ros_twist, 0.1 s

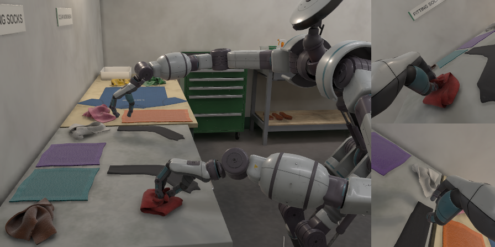R 924 -472 885, -1 0 -100, 100 -8 -1, 40, tips 21 28 153, 30 88 155, 6 88 154. L 760 340 851, 56 -12 -82, -81 16 -57, 0, tips 22 -45 154, 30 -66 155, 7 -62 155. Base. Camera 817 1332 1394, -12 -95 -30, -99 12 1

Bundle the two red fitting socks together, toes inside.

right_twist: {linear: {x: 0.000, y: 0.000, z: 0.000}, angular: {x: 0.00, y: 0.00, z: 0.00}}
right_gripper: {position: 0.040}
right_thumb: {thumb_x: 0.000, thumb_y: 0.000, thumb_z: 0.000}
right_index: {index_x: 0.000, index_y: 0.000, index_z: 0.000}
right_middle: {middle_x: 0.000, middle_y: 0.000, middle_z: 0.000}
left_twist: {linear: {x: -0.008, y: 0.001, z: -0.007}, angular: {x: 0.00, y: 0.00, z: 0.00}}
left_gripper: {position: 0.000}
left_thumb: {thumb_x: -0.008, thumb_y: 0.090, thumb_z: 0.034}
left_index: {index_x: 0.005, index_y: -0.079, index_z: 0.027}
left_middle: {middle_x: -0.007, middle_y: -0.059, middle_z: 0.019}
cmd_vel: {linear: {x: 0.000, y: 0.000}, angular: {z: 0.00}}
